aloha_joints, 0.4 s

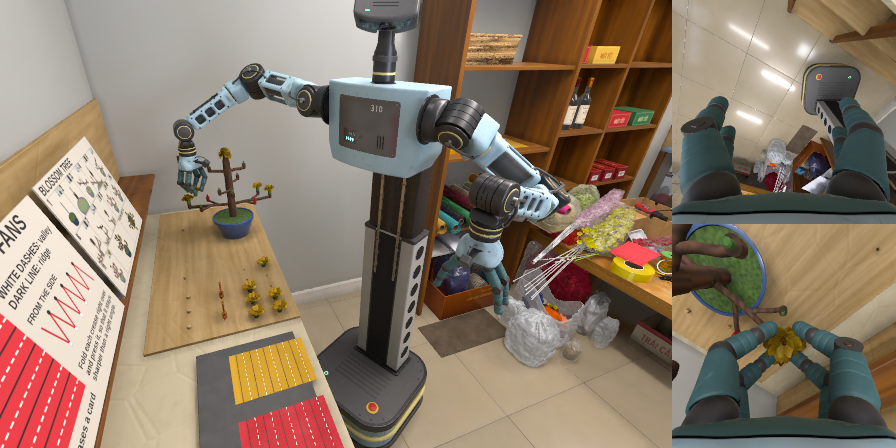R joints 9 102 -46 78 112 -58 -41, 314 -639 243, 0 0 -100, 96 29 0, 14, tips 19 -14 129, 19 16 130, -19 14 130, -19 -16 131. L joints -39 43 40 139 59 -110 102, 260 396 286, 0 0 -100, 0 -100 0, 112, tips 19 66 131, 19 -66 131, -19 -66 131, -19 66 131. Torso joints 851. Base. Camera 897 556 751, -68 -57 -47, -65 76 2
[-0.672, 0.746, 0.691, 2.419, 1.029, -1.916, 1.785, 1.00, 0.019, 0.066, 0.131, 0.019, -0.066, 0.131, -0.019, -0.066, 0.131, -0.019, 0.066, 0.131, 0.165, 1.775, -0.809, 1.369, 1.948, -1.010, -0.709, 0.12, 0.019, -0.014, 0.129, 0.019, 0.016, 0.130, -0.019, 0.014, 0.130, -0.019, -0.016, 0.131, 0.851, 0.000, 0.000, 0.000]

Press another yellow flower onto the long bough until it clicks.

[-0.672, 0.746, 0.691, 2.419, 1.029, -1.916, 1.785, 1.00, 0.019, 0.066, 0.131, 0.019, -0.066, 0.131, -0.019, -0.066, 0.131, -0.019, 0.066, 0.131, 0.157, 1.763, -0.822, 1.379, 1.939, -0.983, -0.696, 0.00, 0.019, -0.009, 0.127, 0.019, 0.001, 0.124, -0.018, 0.003, 0.126, -0.018, 0.002, 0.124, 0.851, 0.000, 0.000, 0.000]
